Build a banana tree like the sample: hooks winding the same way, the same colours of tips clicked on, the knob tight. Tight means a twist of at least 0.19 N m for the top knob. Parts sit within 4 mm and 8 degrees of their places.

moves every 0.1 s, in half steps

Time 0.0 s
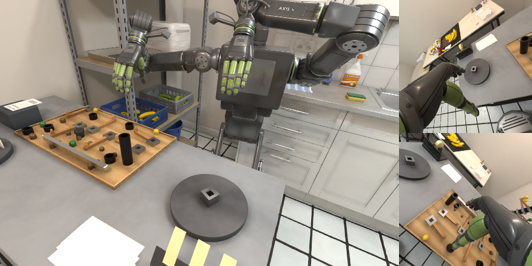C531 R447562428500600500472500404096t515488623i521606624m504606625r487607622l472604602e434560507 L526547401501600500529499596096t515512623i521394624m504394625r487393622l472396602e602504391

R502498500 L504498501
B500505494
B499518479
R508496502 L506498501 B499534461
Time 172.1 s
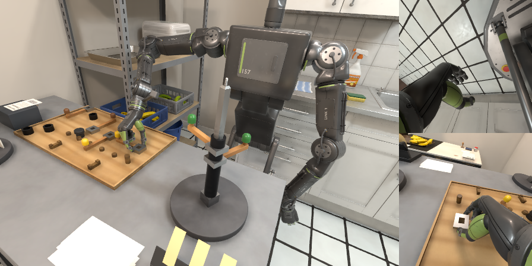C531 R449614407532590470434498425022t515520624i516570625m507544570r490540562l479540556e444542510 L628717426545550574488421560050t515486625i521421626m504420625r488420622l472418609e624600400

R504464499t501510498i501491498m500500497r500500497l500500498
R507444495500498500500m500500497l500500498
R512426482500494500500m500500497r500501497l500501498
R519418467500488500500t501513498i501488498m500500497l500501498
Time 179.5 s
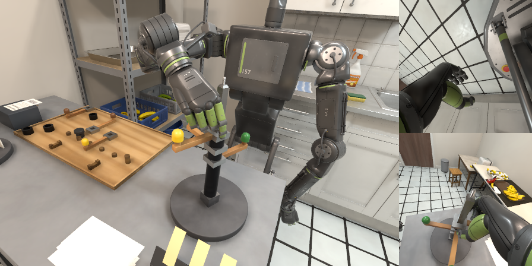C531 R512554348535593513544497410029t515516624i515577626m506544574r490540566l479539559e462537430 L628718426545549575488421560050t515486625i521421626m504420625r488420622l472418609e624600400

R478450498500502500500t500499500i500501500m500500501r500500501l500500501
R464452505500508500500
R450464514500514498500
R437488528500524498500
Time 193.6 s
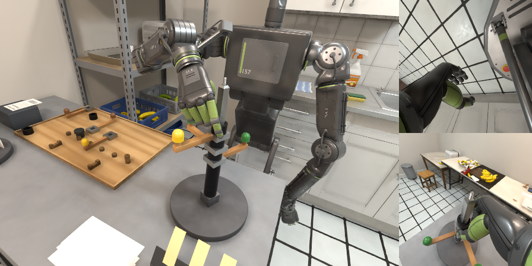C531 R514554348546589497497498400030t515515624i515578625m507543569r490541560l478540554e457540436 L628718426545550575488421560050t515486625i521421626m504420625r488420622l472418609e624600400

Rm500501505r500500504l500500502
Rr500500502l500500502
Rr500500502
R500496502r500500502
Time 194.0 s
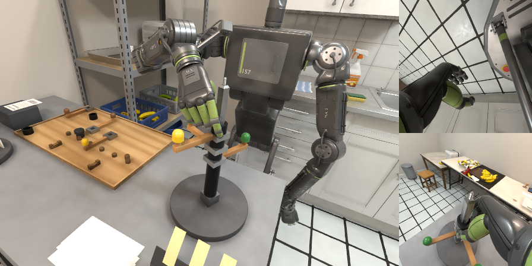C531 R514554348546589497497498400031t515515624i515578625m507544574r490541564l478540557e457540436 L628718426545549575488421560050t515486625i521421626m504420625r488420622l472418609e624600400

Rl500500502
R502496502r500499501
hold
Rl501500501
R500496502t500498500i500502500
R495488503
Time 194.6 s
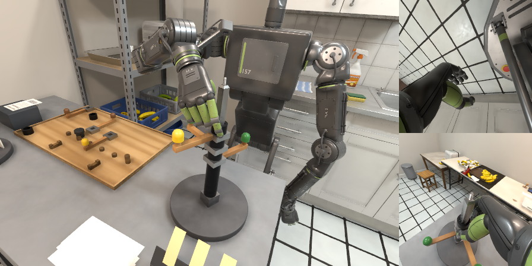C531 R515554348546589497497498400031t515515624i515578625m507544574r490540566l478539559e457540436 L628718426545549575488421560050t515486625i521421626m504420625r488420622l472418609e624600400

R489478504
R481464504
R470452506
R457452512500502500500
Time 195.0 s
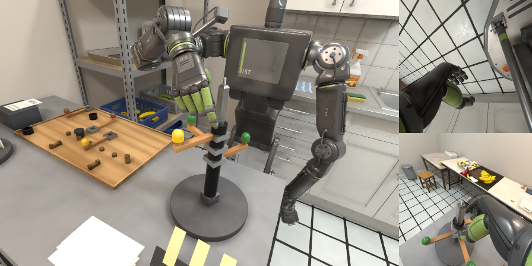C531 R510547348546589497497498400033t515513624i515580625m507544574r490540566l479539560e456537436 L628718426545549575488421560050t515486625i521421626m504420625r488420622l472418609e624600400

R447464518
R435488527500504502500
R425512536500506502500e467504550
R418532542502508502500
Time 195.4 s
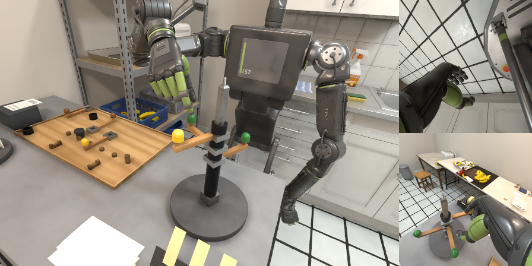C531 R497544353545589495494498400034t515513624i515580625m507544574r490540566l479539560e450536444 L628718426545549575488421560050t515486625i521421626m504420625r488420622l472418609e624600400

R413542545501508504500
R413546547501508504500
R415546546502508502500
R415546546500508502500
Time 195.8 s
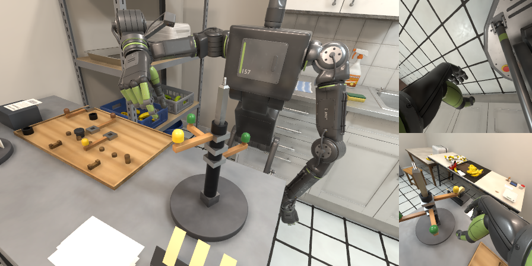C531 R477554363543590493487499401034t515513624i515580625m507544574r490540566l479539560e444540459 L628717426545549574488421560050t515486625i521421626m504420625r488420622l472418609e624600400

R415548546499508504500
R415548546501508504500
R415546544501508504500e490504559
R413546545501508504500
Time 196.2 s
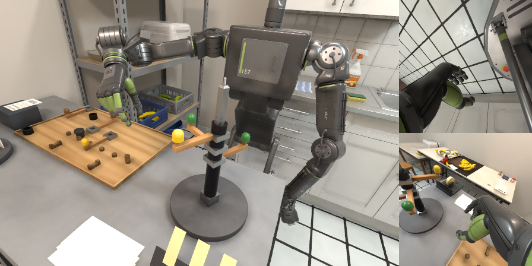C531 R458565372540591491481498402034t515513624i515580625m507544574r490540566l479539560e441543474 L628717426545550574488421560050t515486625i521421626m504420625r488420622l472418609e624600400

R415546546501508504500
R415546546502508502500
R415546546502508502500
R415544544499508504500
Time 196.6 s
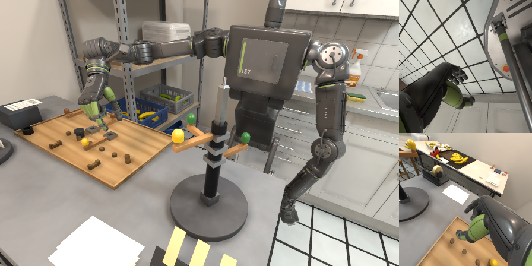C531 R441574381538592489476498403034t515513624i515580625m507544574r490540566l479539560e441545484 L628717426545550574488421560050t515486625i521421626m504420625r488420622l472418609e624600400

R417546544501508504500
R417546544501508504500
R415544544501510504500
R415546546501510504500
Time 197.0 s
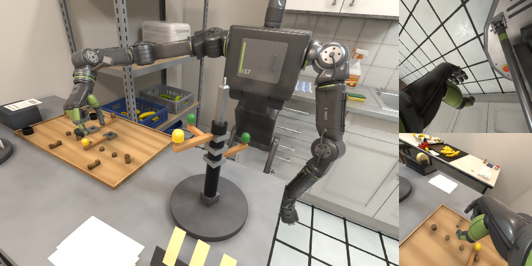C531 R420586391535593487469498405034t515513624i515580625m507544574r490540566l479539560e441547489 L628717426545549574488421560050t515486625i521421626m504420625r488420622l472418609e624600400

R417546544501508504500e502504502
R427540538502506502500
R440532533502506502500
R458524524
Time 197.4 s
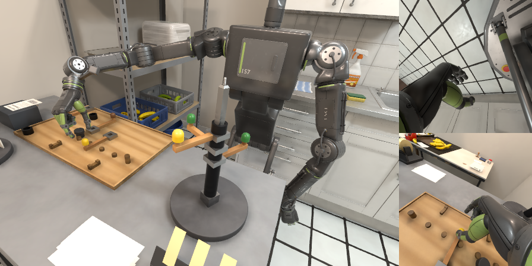C531 R403595399533593486465498407034t515513624i515580625m507544574r490540566l479539560e442548488 L628717426545549574488421560050t515486625i521421626m504420625r488420622l472418609e624600400

R472512517500504502500
R488504508
hold
hold
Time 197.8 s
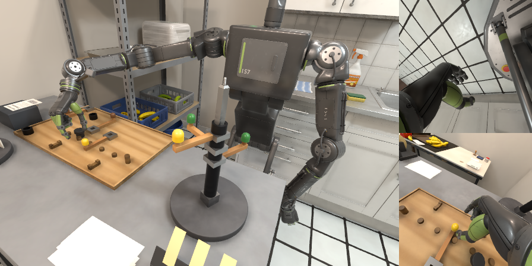C531 R399597401532594485463498407034t515513624i515580625m507544574r490540566l479539560e442549487 L628717426545550574488421560050t515486625i521421626m504420625r488420622l472418609e624600400

hold
hold
hold
R504494499
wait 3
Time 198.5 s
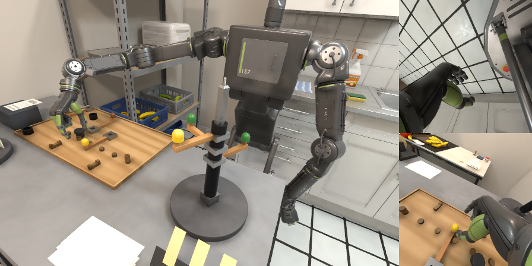C531 R399597401532594485463498407034t515513624i515580625m507544574r490540566l479539560e442549487 L628717426545549574488421560050t515486625i521421626m504420625r488420622l472418609e624600400

B497503495
B488512482
B477522466
B471528456
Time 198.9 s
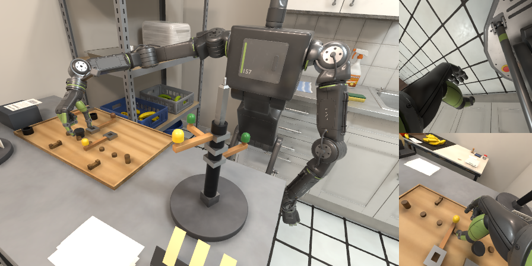C531 R401598411532594484458498409034t515513624i515580625m507544574r490540566l479540560e449549497 L631717425549549572490421560050t515486625i521421626m504420625r488420622l472418609e627600400

B472527458
R506496501 B480519471
hold
hold
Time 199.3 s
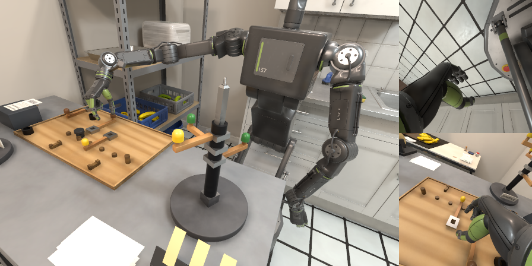C531 R412595432528594480450497413034t515513624i515580625m507544574r490540566l479540560e464549511 L641718424554550567497421561050t515486625i521421626m504420625r488420622l472418609e632600399

R483512492502500498500
hold
hold
hold
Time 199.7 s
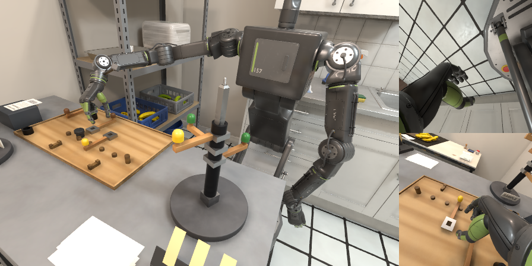C531 R408598430529594481450498413034t515513624i515580625m507544574r490540566l479540560e463549510 L638717423555549568496421561050t515486625i521421626m504420625r488420622l472418609e632600398

hold
hold
hold
hold
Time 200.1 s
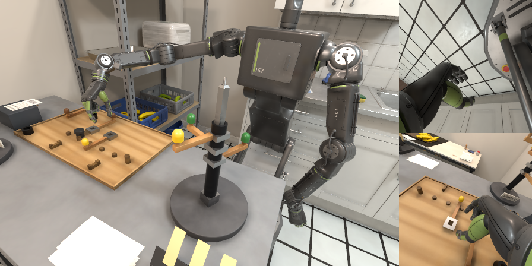C531 R409597431529594481450498413034t515513624i515580625m507544574r490540566l479540560e463549510 L639717423555549568496421561050t515486625i521421626m504420625r488420622l472418609e632600399

R504506499
R511518498
R513536497 L504500501
R513548495
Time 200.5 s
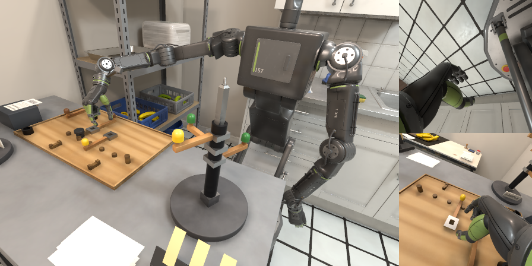C531 R411602430529594481450498413034t515513624i515580625m507544574r490540566l479540560e464551510 L639717423555550568496421561050t515486625i521421626m504420625r488420622l472418609e632600399

R516554493
R516550493
R513534495
R509518496t500506500i500495500
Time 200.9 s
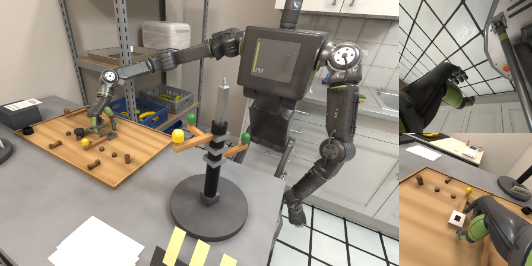C531 R413612428529594481450498413034t515513624i515580625m507544574r490540566l479540560e465555508 L639717423555549568496421561050t515486625i521421626m504420625r488420622l472418609e632600399

R507508497
Ri500495500
Rt500504500i500495500
R502496500i500495500
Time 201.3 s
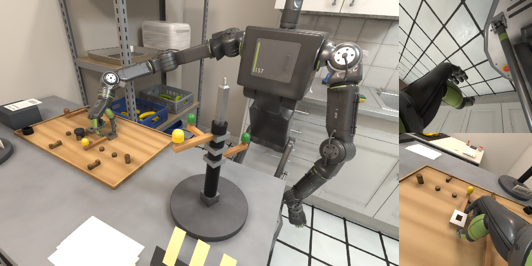C531 R414614428529594481450498413026t515518624i515575626m507544574r490540566l479540560e465556508 L639717423555550568496421561050t515486625i521421626m504420625r488420622l472418609e632600399

Rt500504500i500499500
R504498501t500501500i500501500
Rt500510498i501489498m500500499r500500499l500500499
Rt501520495i502478494m500500497r500500497l500500497
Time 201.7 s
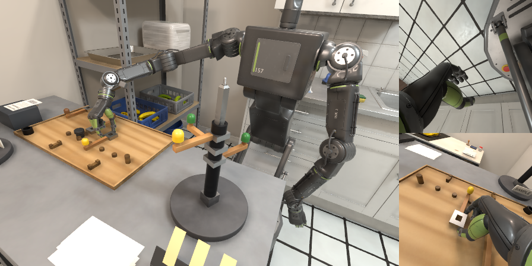C531 R414614428529594481450498413022t515521624i515573626m507544574r490540566l479540559e465556508 L639717423555550568496421561050t515486625i521421626m504420625r488420622l472418609e632600399

R502498500t502528492i504471491
Rm500500497r500500497l501500497
Rt502528492i504472491m500500497r500500497l501501498
R502492500t502528491m500500497l501501498
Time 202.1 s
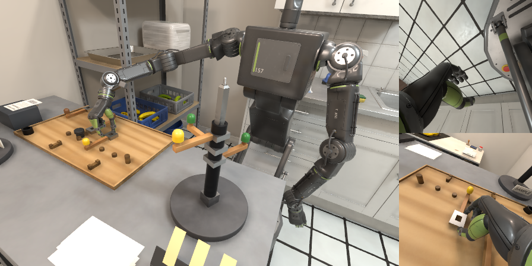C531 R414614428529594481450498413020t515522624i516571625m507544570r490540562l479540556e465556508 L639717423555549568496421561050t515486625i521421626m504420625r488420622l472418609e632600399

R502482500m500500497r500500497l500500498
R502464498
R507446497500498502500m500500497r500501497l500500498
R516430491500496502500
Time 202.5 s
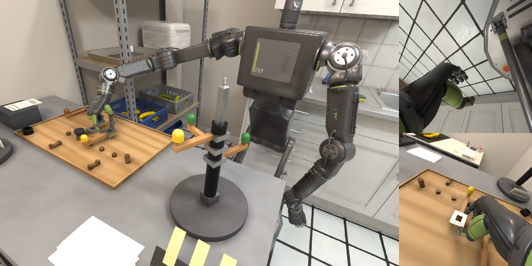C531 R414608428529594482451498413020t515523624i514571625m507544566r490540559l479540553e464553510 L639717423555549568496421561050t515486625i521421626m504420625r488420622l472418609e632600399

R526422481500496500500m500500497r500501498l500501498
R539420467500492500500
R552422456498488500500e493474496
R561426449498488500500m500501499r500501499l500501499
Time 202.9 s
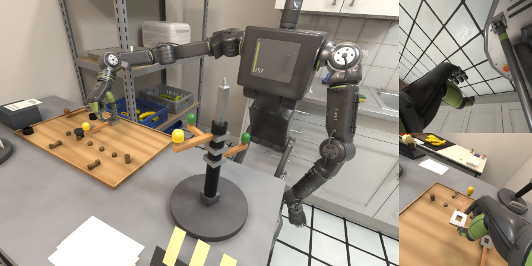C531 R422592421529594483456498410020t515523624i514571625m507544564r490541557l478541552e463548511 L639717423555549568496421561050t515486625i521421626m504420625r488420622l472418609e632600399

R566428446500488500500
R569430445500486498500
R569428445500486498500r499502499
R569428445498486500500
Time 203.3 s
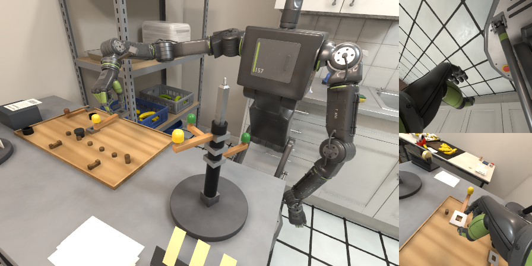C531 R436577410531594487465498406020t515523624i514571625m507545563r490542556l478542551e461545506 L639717423555549568496421561050t515486625i521421626m504420625r488420622l472418609e632600399

R569428445498486500500
R566430446500486500500
R566430446500486500500e495474446
R569430445498486500500
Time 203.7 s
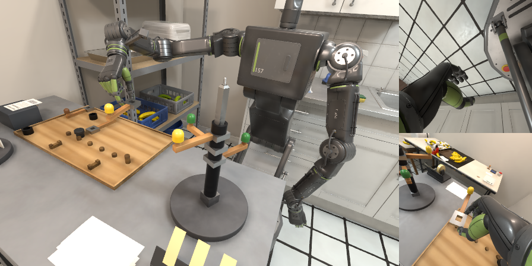C531 R450562398532594490475498403020t515523624i514571625m507545563r490543556l478542551e460541495 L639717423555549568496421561050t515486625i521421626m504420625r488420622l472418609e632600399

R569428445498486500500
R569430445500486500500
R568430447500486500500
R568430447500486500500
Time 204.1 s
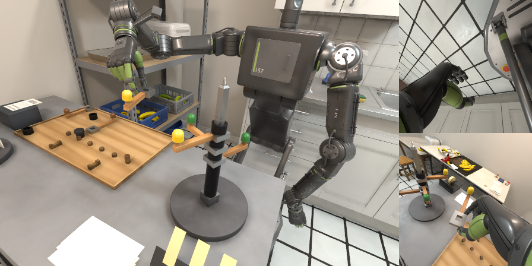C531 R464548386533594493486498401020t515523624i514571625m507545563r490543556l478542551e461535481 L639718423555549568496421561050t515486625i521421626m504420625r488420622l472418609e632600399

R568428447498488500500
R568430447498488500500
R566430446500486500500
R566430446500486500500
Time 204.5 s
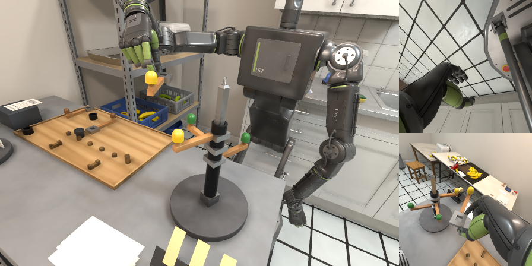C531 R477535376534594496494498400020t515523624i514571625m507545563r490543556l478542551e466527465 L639718423555549568496421561050t515486625i521421626m504420625r488420622l472418609e632600399

R566430448498486500500
R561438453498488500500
R551448461500490500500e541454451
R536462475500494500500
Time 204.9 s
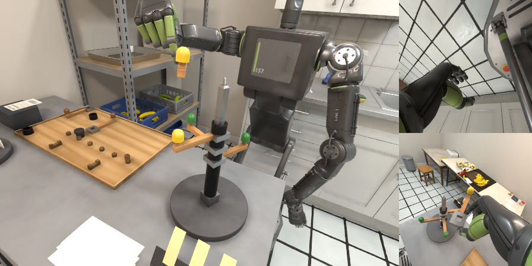C531 R490521365534594499504498400020t515523624i514571625m507545563r490543556l478542551e475517451 L639718423555549568496421561050t515486625i521421626m504420625r488420622l472418609e632600398

R521474486498496500500
R511486494
hold
Rt501527492
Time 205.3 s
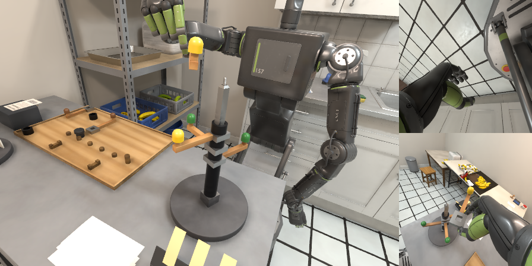C531 R494517361534594500507497400020t515523624i514571625m507545563r490543556l478542551e478514448 L639718423555550568496421561050t515486625i521421626m504420625r488420622l472418609e632600398

R499498504
hold
hold
R501498506
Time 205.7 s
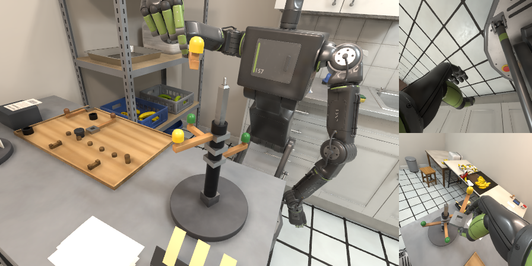C531 R494517361534594500507497400020t514522624i514571625m507545563r490543556l478542551e477514449 L639718423555549568496421561050t515486625i521421626m504420625r488420622l472418609e632600398

hold
hold
R499496504
hold
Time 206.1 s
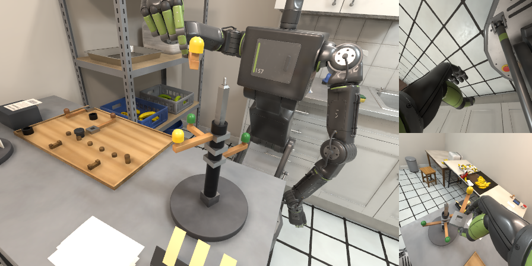C531 R494517362534594500507497400020t514522624i514571625m507545563r490543556l478542551e477514449 L639718423555549568496421561050t515486625i521421626m504420625r488420622l472418609e632600398

hold
B500498503
B501492513
B502483527
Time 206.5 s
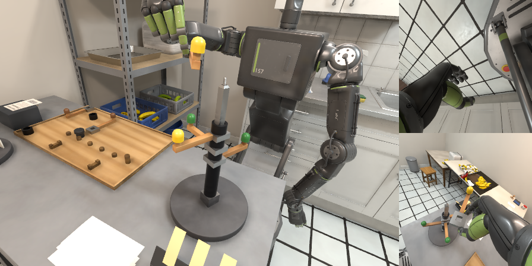C531 R495517361534594500508497400020t514522624i514571625m507545563r490543556l478542551e476514448 L639718425553550569495421561050t515486625i521421626m504420625r488420622l472418609e632600399

R495498505500500500500 B504474541
B505466553
B507460563
B508456569
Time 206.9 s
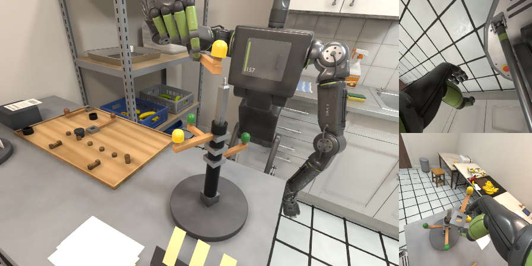C531 R500517354534594506523497403020t514522624i514571625m507545563r490543556l478542551e469514437 L633718439542550576486421560050t515486625i521421626m504420625r488420622l472418609e630600413

B508454572
R504498501t503528492 B508454573
B508455571
B508458567
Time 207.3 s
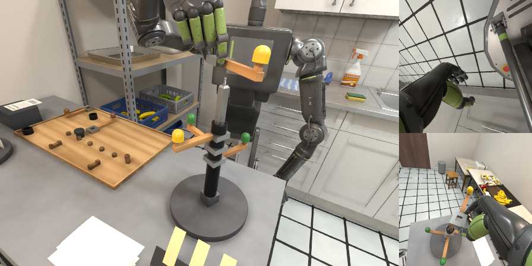C531 R508517346532594512541497409021t514522624i514571625m507545563r490543556l478542551e461514420 L622718455527550583475421556050t515486625i521421626m504420625r488420622l472418609e624600431

B506463559
B505470548
B503478535
B502486522
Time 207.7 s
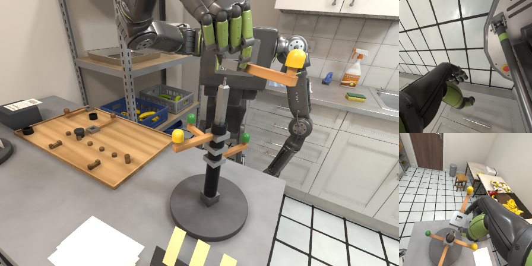C531 R516517341529594517557497418021t514522624i514571625m507545563r490543556l478542551e458514407 L610717468512549586465421550050t515486625i521421626m504420625r488420622l472418609e617600443

hold
hold
hold
hold
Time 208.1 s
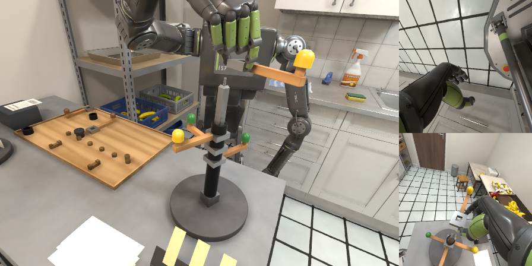C531 R518517340529594518558498419021t514522624i514571625m507545563r490543556l478542551e458514406 L609718469511550586465421550050t515486625i521421626m504420625r488420622l472418609e616600444

hold
hold
hold
Rt504528491
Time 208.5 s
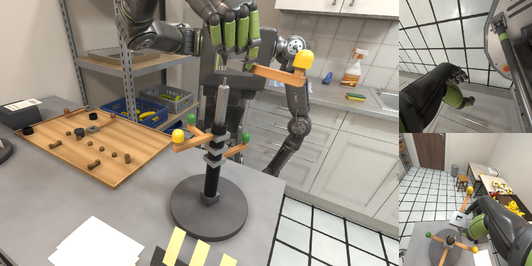C531 R517517340529594518558497419021t514522624i514571625m507545563r490543556l478542551e458514406 L609718469511549586465421550050t515486625i521421626m504420625r488420622l472418609e616600444

hold
hold
R494502509502500498500
R487508514505498495500
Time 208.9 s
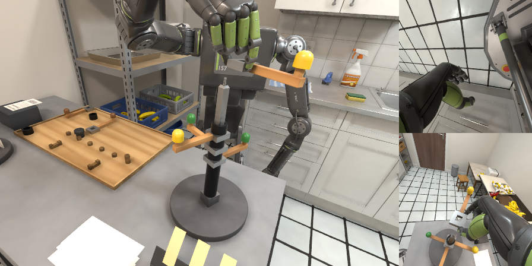C531 R517518341529594518558498419020t515523624i514571625m507545563r490543556l478542551e457515406 L609718469511550586465421550050t515486625i521421626m504420625r488420622l472418609e616600444

R477516522506496493500
R472520527506496491500
R475520523506498493500
R482518517505500495500
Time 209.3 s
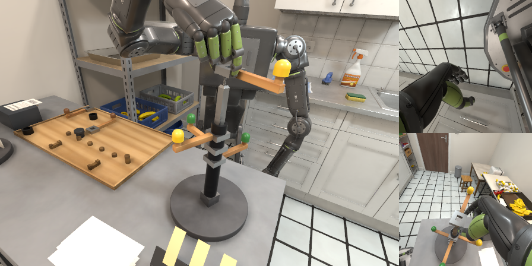C531 R513522345534591523560498420020t515523624i514571625m507545563r490543556l478542551e450521408 L609718469511549586465421550050t515486625i521421626m504420625r488420622l472418609e616600444

R492520511
R499524506
R501530504
R500536502
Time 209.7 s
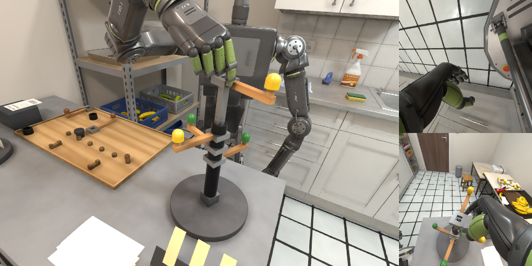C531 R512528347535591524560499420020t515523624i514571625m507545563r490543556l478542551e448525409 L609718469511549586465421550050t515486625i521421626m504420625r488420622l472418609e616600444

R500554502500502500500
R500570502
R500572502500504500500
R500564502e485536511
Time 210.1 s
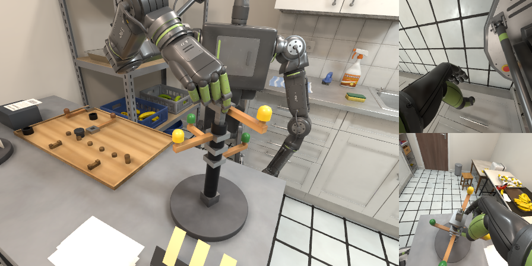C531 R512542346535591524558499419020t515523624i514571625m507545563r490543556l478542551e444534411 L609718469511549586465421550050t515486625i521421626m504420625r488420622l472418609e616600444

R502542502e490520508
R502522502t502521494i504478494
R502506502t500507499i501492499
Rt500499500i500501500
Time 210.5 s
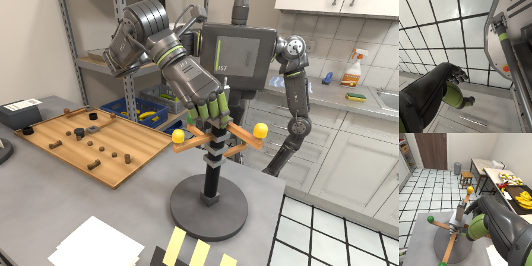C531 R512549346535590524558499418021t515522624i515571625m507545563r490543556l478542551e443537412 L609718469511550586465421550050t515486625i521421626m504420625r488420622l472418609e617600444

Rt500497500i499503500
Rt500496500i500505500
Rt500491500i500509500m500499505r500498504l500498504
Rt501493500i501506500m500499506l500499503
